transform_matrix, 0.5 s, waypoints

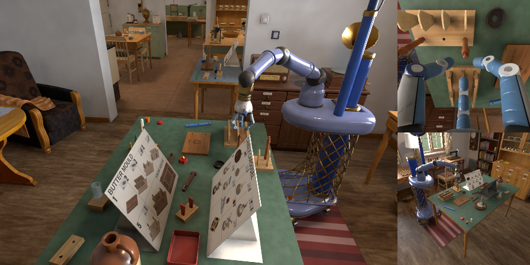R 510 411 208, 0 1 -100, 87 -49 -1, 36, tips 0 -26 147, 22 13 147, -23 13 147. Base. Camera 614 1546 801, 9 -87 -49, -99 -11 1
matrix: 0.489 0.872 -0.004 0.510 0.872 -0.489 0.006 0.411 0.004 -0.007 -1.000 0.208; gripper: 0.036; thumb: 0.000 -0.026 0.147; index: 0.022 0.013 0.147; middle: -0.023 0.013 0.147
base: 0.000 0.000 0.000

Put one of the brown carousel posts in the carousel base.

matrix: 0.489 0.873 0.000 0.514 0.872 -0.489 0.010 0.412 0.008 -0.005 -1.000 0.149; gripper: 0.033; thumb: 0.000 -0.025 0.147; index: 0.021 0.012 0.147; middle: -0.022 0.013 0.147
